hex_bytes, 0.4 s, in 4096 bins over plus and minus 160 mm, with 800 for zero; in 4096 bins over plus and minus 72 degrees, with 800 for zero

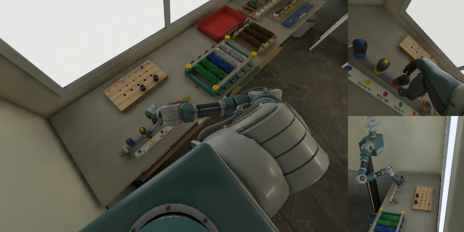R -95 640 262, 1 100 2, -75 0 66, 44, tips 15 17 124, 24 77 125, 6 76 126, -10 40 63, -21 39 57. Base. Head -34 66. Camera 753, 0 91 41, 100 0 0

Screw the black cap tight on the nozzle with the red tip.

80480B8007F78043D68A680080080080080080080080080080180180D7FF803810800800800800800
